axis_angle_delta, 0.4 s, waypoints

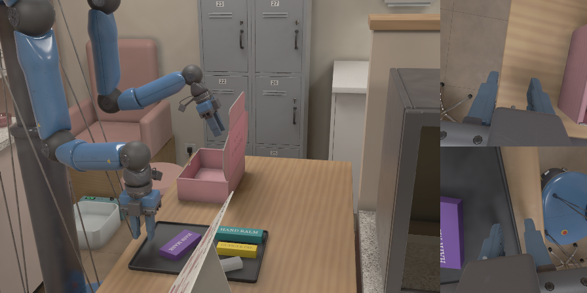R 389 -354 33, 0 0 -100, -100 0 0, 29. L 455 252 103, 41 -1 -91, -2 -100 0, 40. Base. Camera 857 -1396 730, -22 90 -38, 97 22 -3

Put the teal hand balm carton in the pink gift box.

right position: 3.1 0.8 3.5; rotation: -0.01 -0.01 1.00 12.1; gripper: 5.8
left position: 0.0 0.1 0.0
base: 0.0 0.0 0.0
